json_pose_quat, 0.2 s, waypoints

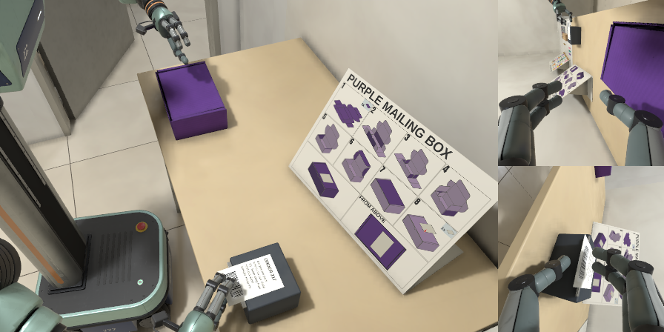R 448 -473 878, 52 79 -34, 19 28 94, 30, tips 0 -24 145, 12 24 146, -12 23 146. L 414 179 995, 39 -87 -31, -4 33 -94, 53, tips 0 35 146, 12 -34 146, -12 -34 147. Base. Camera 450 -796 1623, 10 64 -76, 99 -15 -1
{"right": {"position": [0.448, -0.473, 0.878], "rotation": [0.164, 0.234, 0.784, 0.550], "gripper": 0.030, "thumb": [0.000, -0.024, 0.145], "index": [0.012, 0.024, 0.146], "middle": [-0.012, 0.023, 0.146]}, "left": {"position": [0.414, 0.179, 0.995], "rotation": [0.150, -0.130, 0.800, -0.566], "gripper": 0.053, "thumb": [0.000, 0.035, 0.146], "index": [0.012, -0.034, 0.146], "middle": [-0.012, -0.034, 0.147]}, "base": [0.000, 0.000, 0.000]}

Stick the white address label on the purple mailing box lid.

{"right": {"position": [0.450, -0.469, 0.877], "rotation": [0.164, 0.235, 0.784, 0.550], "gripper": 0.026, "thumb": [0.000, -0.021, 0.144], "index": [0.012, 0.022, 0.146], "middle": [-0.012, 0.021, 0.146]}, "left": {"position": [0.414, 0.178, 0.995], "gripper": 0.052, "middle": [-0.012, -0.034, 0.146]}}
